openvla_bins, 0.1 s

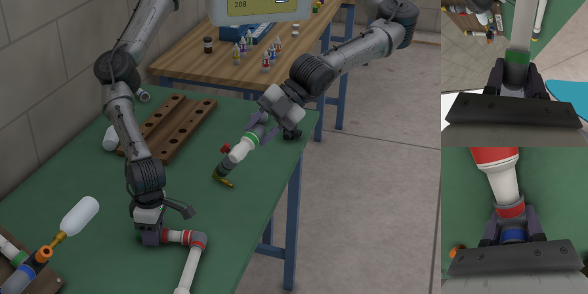R -164 212 1343, 2 85 53, -19 52 -83, 35. L 78 -29 1189, -68 73 2, 73 68 -3, 34. Base. Camera 1730, -3 -84 -53

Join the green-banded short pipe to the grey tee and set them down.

129 129 128 127 128 128 3 128 128 128 128 128 128 0 128 128 128
